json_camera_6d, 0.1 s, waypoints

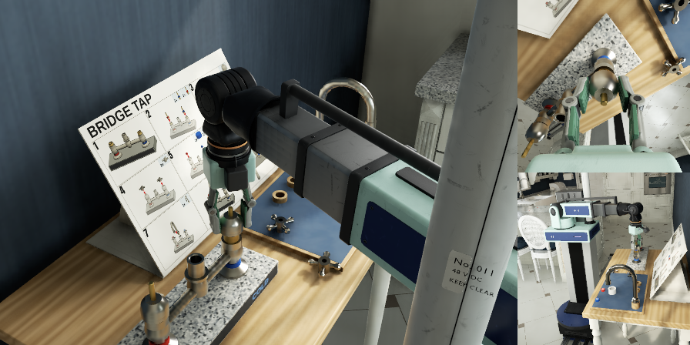R -47 78 942, 0 83 56, 94 -18 28, 40. Camera 724, 0 -83 -55
{"arm": {"position": [-0.047, 0.078, 0.942], "rotation": [-0.334, -0.528, 0.781, 0.943, -0.183, 0.279], "gripper": 0.040}}

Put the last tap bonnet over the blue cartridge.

{"arm": {"position": [-0.047, 0.084, 0.946], "rotation": [-0.342, -0.519, 0.783, 0.940, -0.185, 0.288], "gripper": 0.001}}
